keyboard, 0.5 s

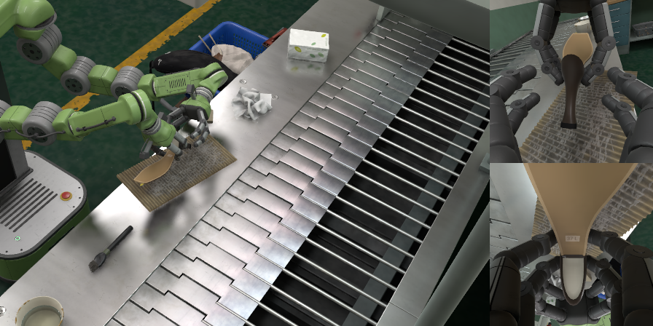R -100 1331 1228, 37 89 25, -87 24 42, 24, tips 18 -19 147, 18 21 146, -18 21 149, -18 -18 148. L -81 1322 1276, -33 15 -93, -89 27 37, 79, tips 18 48 147, 18 -47 147, -18 -47 147, -18 47 147. Camera 2230, 6 74 67, 100 -8 0

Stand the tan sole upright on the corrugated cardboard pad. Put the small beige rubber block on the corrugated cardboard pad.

R> d1 f3 w4 i1 e3 x15 L> d18 r5 w49 i4 l6
